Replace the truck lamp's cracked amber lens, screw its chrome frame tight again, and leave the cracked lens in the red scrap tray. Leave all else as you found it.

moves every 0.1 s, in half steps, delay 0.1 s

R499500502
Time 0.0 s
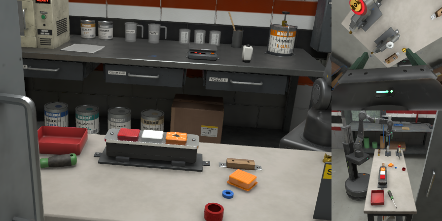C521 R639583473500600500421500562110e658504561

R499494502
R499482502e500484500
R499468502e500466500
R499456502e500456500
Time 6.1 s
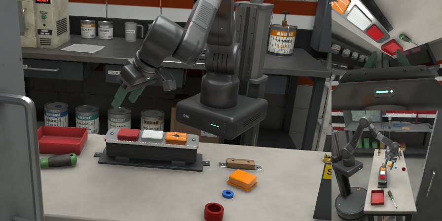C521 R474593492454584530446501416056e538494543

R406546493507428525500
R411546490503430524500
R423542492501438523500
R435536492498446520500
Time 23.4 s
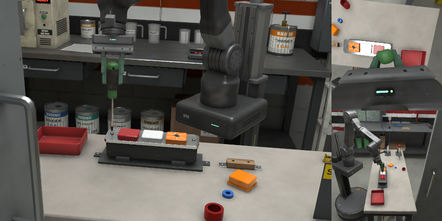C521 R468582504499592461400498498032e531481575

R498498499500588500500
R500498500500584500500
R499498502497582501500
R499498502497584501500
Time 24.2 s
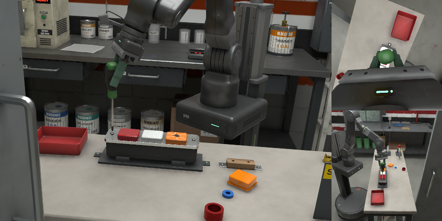C521 R467582504462592492474498597032e540480571

R501498504500610500500
R501500504500612500500
R501500504500612500500
R500498506500612500500
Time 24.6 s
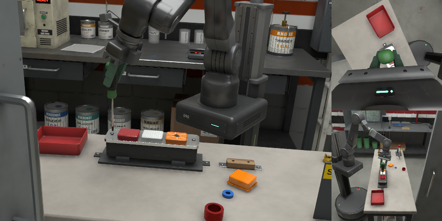C521 R467582505468592522554498584032e536486559

R503498505500610500500
R503498505499594502500
R501498504499576502500
R503500503500556500500
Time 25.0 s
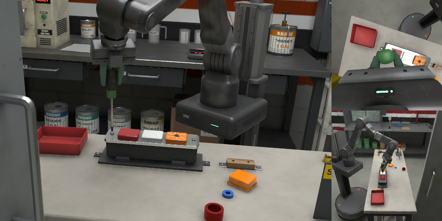C521 R467582505492592538597498524032e528493549

R503502503500538500500
R501504503500518500500
R501506503
R502508501
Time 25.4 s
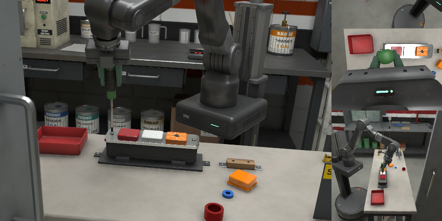C521 R467583506502592539600498500032e524496547

R502508501
R502506501
hold
hold
R501504503498478499500
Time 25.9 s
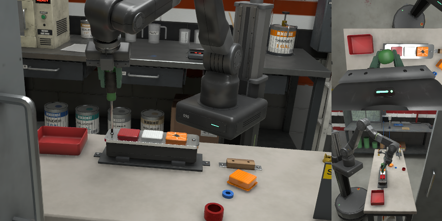C521 R467584506501592540600499501032e524497546

R503504503498454499500
R504504501498432499500
R502504501499416497500
R499504502499402497500
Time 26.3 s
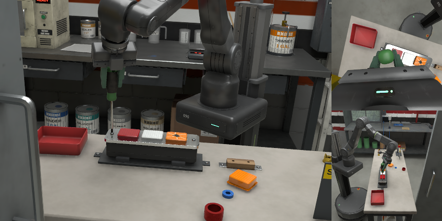C521 R467584506485592537592499538032e528494549

R499504502499394497500
R500504500501390496500
R500506500503390497500
R502506501501390498500
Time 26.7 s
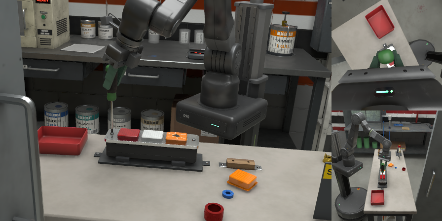C521 R467584505464592516537499593032e535486558

R501504503501392498500
R502506501503398499500
R502506501504406499500
R502506501504412499500
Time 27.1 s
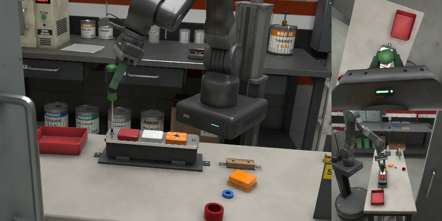C521 R467584505463592485461499592032e539481570

R501506503503416499500
R501506503504418499500
R502506501504418501500
R501506503504416501500
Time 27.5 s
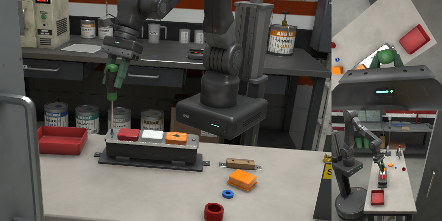C521 R467584504479592466414499551032e538479576

R503506503501412503500
R503506503501406503500
R501506503503398503500
R501506503501394503500
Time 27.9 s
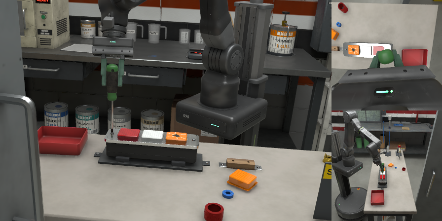C521 R468584504505592460401499486032e531481575

R503506503501392504500
R503506503499390504500
R503506503499392504500
R501506503499400504500
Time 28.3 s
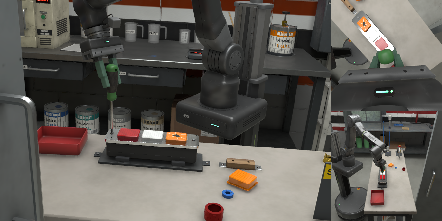C521 R468584505532592477443500418032e520488567

R501506503497410503500
R501506503497426501500
R501502503497448501500
R502496501497472503500
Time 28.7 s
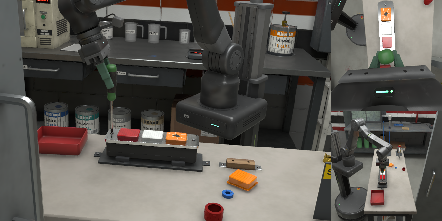C521 R468584505540592499500499400032e514494557

R504488501497498503500
R501486503497526501500
R500490506497550501500
R501496504500574500500
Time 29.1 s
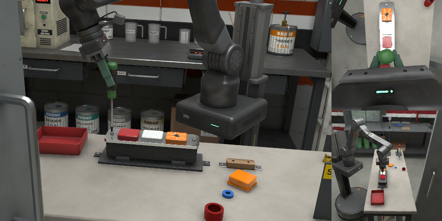C521 R468582505539592496493498400032e515494558

R504496499500590500500
R503498497500602500500
R503498497500608500500
R503498499500610500500
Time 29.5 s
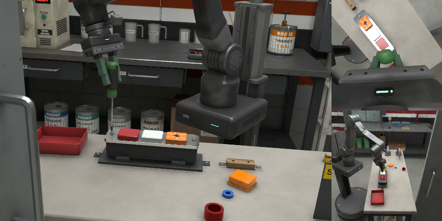C521 R468582505527592472430498429032e521487567

R501498498500610500500
R501498498500604500500
R498498499502598501500
R498498499502592501500
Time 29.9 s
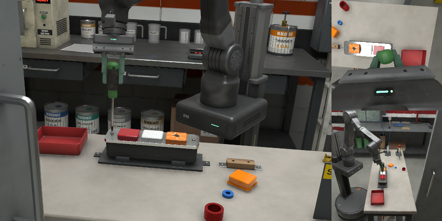C521 R468582504498592461400498501032e532481575

R500498500500588500500
R500498500498584499500
R498498499497584501500
R497498501500584500500
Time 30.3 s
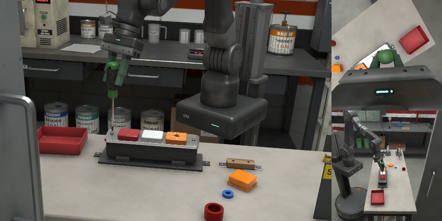C521 R467582504475592470421498562032e539479576

R499498502500586500500
R497498501500592500500
R499500504500600500500
R499500504500606500500
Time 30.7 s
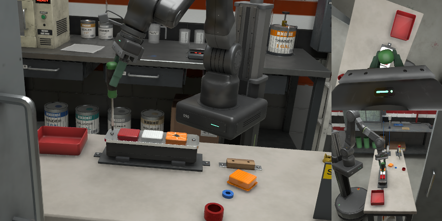C521 R467582504462592493477498597032e540481571

R498498506499610502500
R498498506499612502500
R500500506498612499500
R501500504498612499500
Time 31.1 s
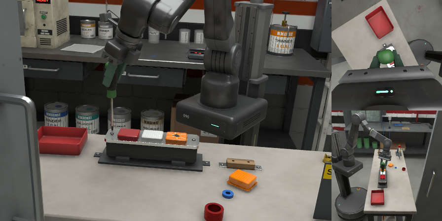C521 R467582505469592524557498582032e535486558

R503498505500608500500
R503498505502592501500
R502498507500572500500
R503500505499552502500
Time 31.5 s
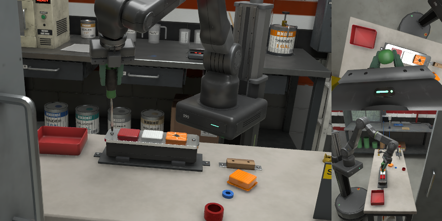C521 R467582505494592539598498522032e527494549

R501502503499534502500
R502504501
R501506503
R501508503500500500500
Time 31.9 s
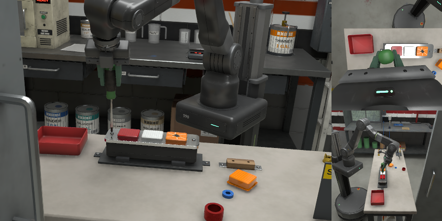C521 R467583506501592539600499501032e524496547

R501508503
R500506500
hold
hold
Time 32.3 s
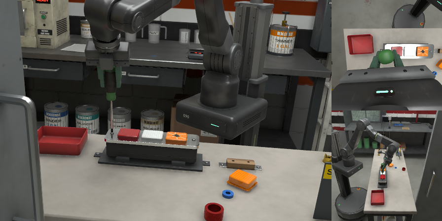C521 R467584506501592539600498500032e524497547

R504504501498478499500
R506504502498454499500
R506504502498432499500
R501504503499414497500
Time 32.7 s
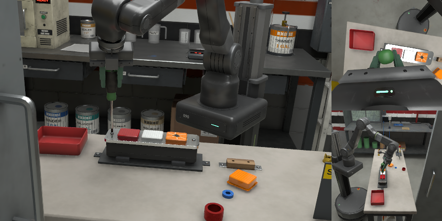C521 R467584506492592539597499523032e526495548

R499506502499402497500
R499506502501394496500
R502504501501390496500
R502504501501390498500
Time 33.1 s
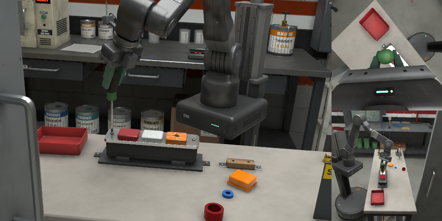C521 R467583505468592523556499583032e534488555

R502506501501390498500
R502506501503392497500
R502506501503398499500
R501506503503404499500
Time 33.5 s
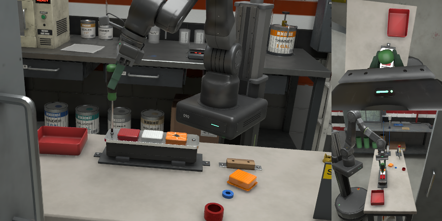C521 R467583505461592492478499598032e539482568

R501506503504410499500
R502506501504416499500
R501506503504418501500
R501506503504418501500
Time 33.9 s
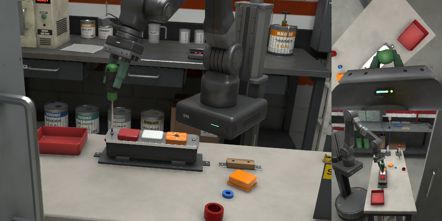C521 R467583504474592470423499564032e539480575

R501506503504418501500
R501506503503414503500
R503506503501404503500
R503506503501396503500
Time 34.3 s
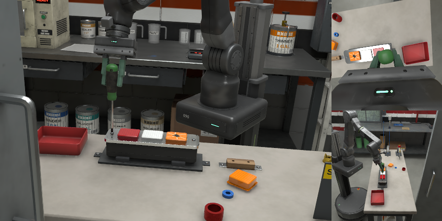C521 R467583504498592460400500505032e534480575

R503506503501394504500
R503506503501392504500
R503506503499390504500
R501506503499392504500
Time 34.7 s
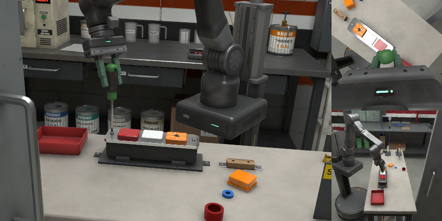C521 R468583505527592471427500431032e523486569

R501506503499400504500
R501506503497410503500
R503506503497426503500
R502502501497448501500
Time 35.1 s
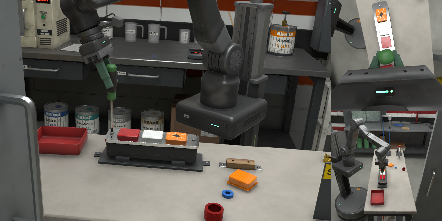C521 R468583505540592495490499401032e515493559

R502496501497472501500
R502488501497498501500
R503486503497526501500
R503490505497550501500
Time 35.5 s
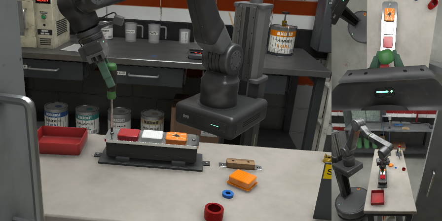C521 R468582505539592500502499400032e515495557

R501496504499572502500
R502498501500590500500
R503498499500602500500
R503498497500608500500
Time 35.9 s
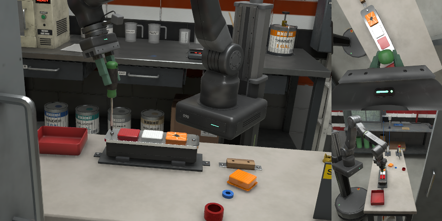C521 R468582505532592478446498416032e518489565

R503496497500612500500
R501498498500610500500
R501498498500604500500
R500498500500598500500
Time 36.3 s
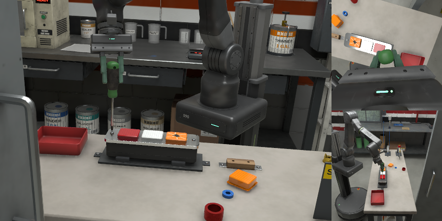C521 R468582505505592461401498483032e529482574

R500498500500592500500
R498498499500586500500
R498498499500584500500
R500498500500584500500
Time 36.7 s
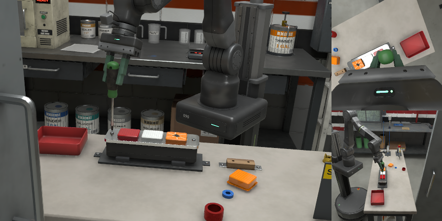C521 R468582504480592467413498549032e538479577

R500498500500584500500
R497500501500588500500
R497500503500594500500
R497498503498598499500
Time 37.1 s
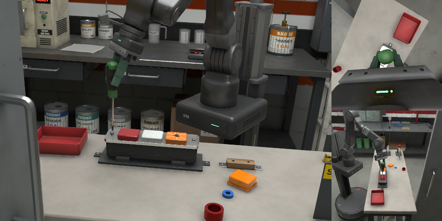C521 R467582504464592487460498592032e540480573

R499498504497604501500
R499498504499610502500
R499500504500614500500
R498500506500614500500
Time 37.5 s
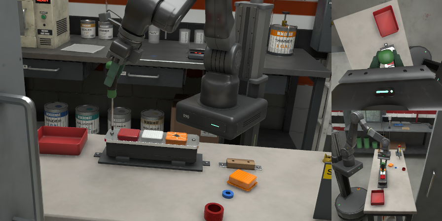C521 R467581504464592516538498592032e537484562

R499498508500612500500
R502498507500606500500
R503498505500590500500
R503500505500572500500
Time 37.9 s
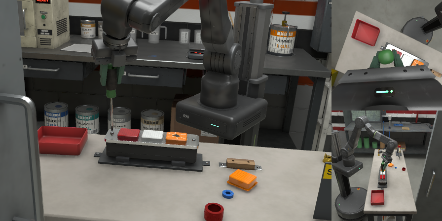C521 R466582505488592537594498535032e529492550

R503500505500552500500
R501502503500534500500
R502504501
R502506501499504502500
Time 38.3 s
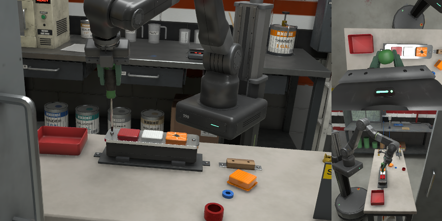C521 R467582506502592539600498501032e524496547

R501508503
R501508503
hold
hold
R504504501498478499500
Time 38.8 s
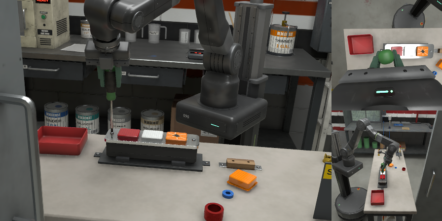C521 R467583506501592539600499500032e524497547

R506504502498452499500
R506504502498430499500
R502504501499416497500
R500504500501402496500
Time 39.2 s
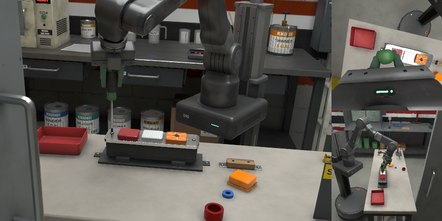C521 R467583506488592538595500531032e528494549

R500504500501394496500
R501504503501390498500
R501504503501390498500
R501504503501390496500
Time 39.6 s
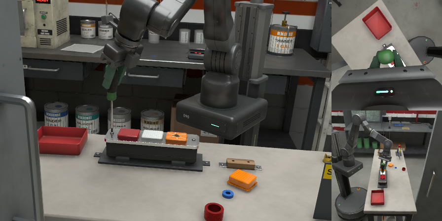C521 R467583505465592519547499588032e536486558

R501504503503392497500
R502504501503398499500
R502506501504404499500
R502506501504410499500
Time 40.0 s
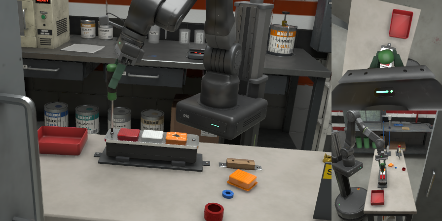C521 R467583505462592488469500595032e539481571

R501506503504416501500
R501506503504418501500
R501506503504418501500
R501506503504418501500
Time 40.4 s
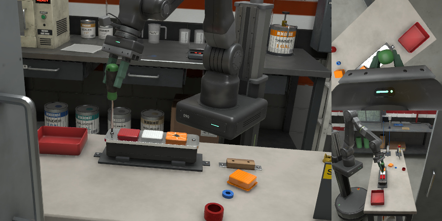C521 R467583504477592468418500558032e538479576

R501506503503414503500
R503506503501404503500
R503506503501396503500
R503506503501394504500
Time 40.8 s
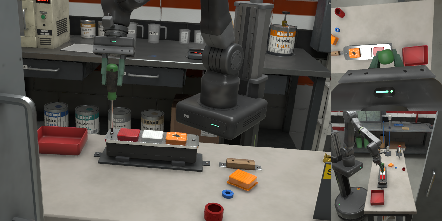C521 R468583504502592460400500495032e531481575

R503506503501392504500
R501506503499390504500
R501504503499392504500
R501504503497400503500
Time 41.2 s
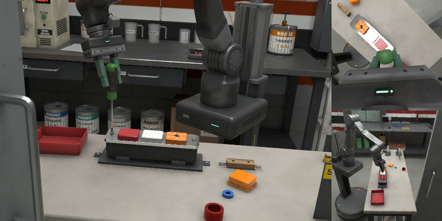C521 R468583505530592474435500424032e520488567

R503504503497410503500
R503504503497426503500
R502502501497448503500
R502496501497472501500
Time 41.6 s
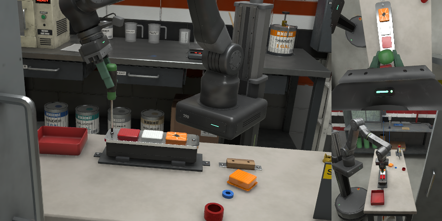C521 R468583505540592498495499400032e515494558

R502488501497498501500
R501486504497526501500
R502490507497550501500
R503496505498572499500
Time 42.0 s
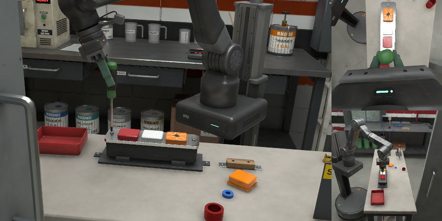C521 R468582505539592498498499400032e515494558

R503498499500590500500
R503498499500602500500
R503498497500608500500
R503496499500610500500
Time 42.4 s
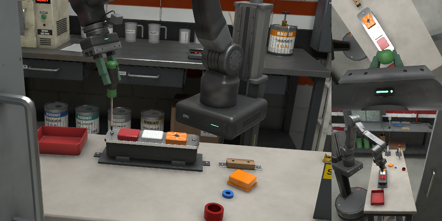C521 R468582505530592474438498422032e521487567

R501498498502610501500
R501498498502604501500
R501498498500598500500
R501498498500592500500
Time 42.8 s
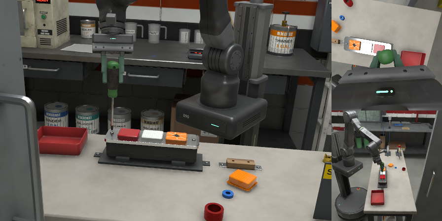C521 R468581505502592461400498492032e532481575

R498498499500588500500
R498498499500584500500
R498498499498584499500
R500498500498584499500
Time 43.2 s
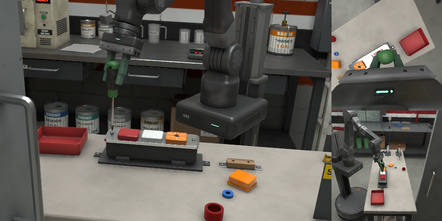C521 R468581504477592469417498555032e539479576

R499500502500586500500
R497498501500592500500
R497498503500600500500
R497500503500606500500
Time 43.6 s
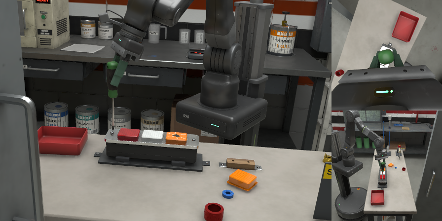C521 R467581504463592489468498595032e540481571

R497500503499610502500
R498500506499612502500
R500498506500612500500
R500498506498612499500
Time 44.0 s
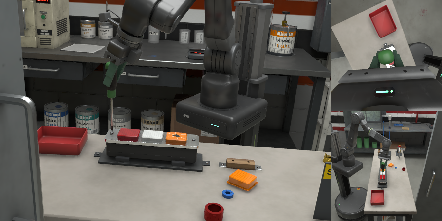C521 R466581504466592520548498588032e535486558

R500498506500608500500
R502498507500592500500
R503500505500572500500
R503500505500552500500
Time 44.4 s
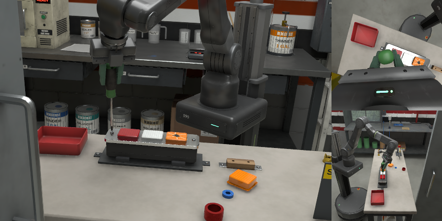C521 R466581505491592538596498528032e527494549

R501502503500534500500
R501504503
R501506503
R501508503499500502500
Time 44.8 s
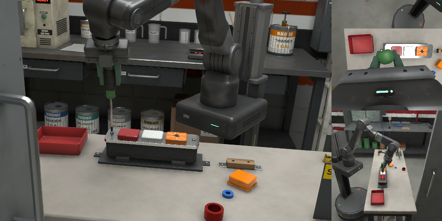C521 R466582506502592539600498501032e524496547

R502508501
R500506500500500500500
R500504500
hold
